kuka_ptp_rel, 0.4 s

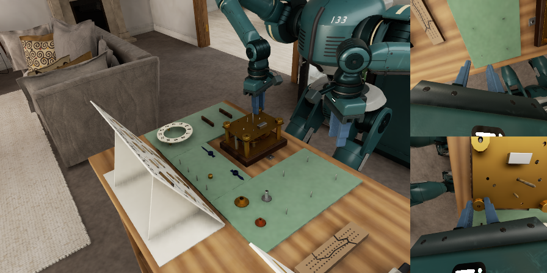R joints 124 15 -127 118 -68 53 160, 347 -51 97, 0 0 -100, 97 25 0, 24. L joints 113 66 -105 117 -79 91 -162, 393 286 170, 0 0 -100, -52 -85 0, 34. Torso joints 349. Base. Camera 976 634 621, -42 -72 -56, -82 56 -10

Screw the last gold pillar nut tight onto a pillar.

R: PTP_REL {A1 0.22, A2 -0.24, A3 -0.07, A4 0.24, A5 -0.41, A6 -0.18, A7 0.84}
R: GRIP(33.9)
L: PTP_REL {A1 0.02, A2 0.07, A3 0.01, A4 0.06, A5 -0.01, A6 0.00, A7 0.00}
